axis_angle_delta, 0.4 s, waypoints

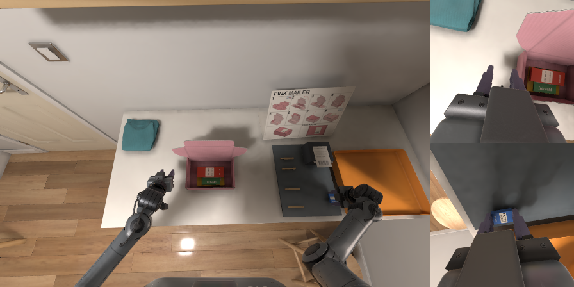R 266 -604 32, 0 -1 -100, 100 1 0, 44. L 371 223 154, 61 0 -79, 0 -100 0, 39. Base. Head 0 69. Camera 216 0 932, 36 0 -93, 0 -100 0

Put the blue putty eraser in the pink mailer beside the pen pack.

right position: 0.9 4.0 9.1; rotation: 0.02 -0.05 -1.00 5.4; gripper: 3.6
left position: 0.0 0.0 0.0
base: 0.0 0.0 0.0
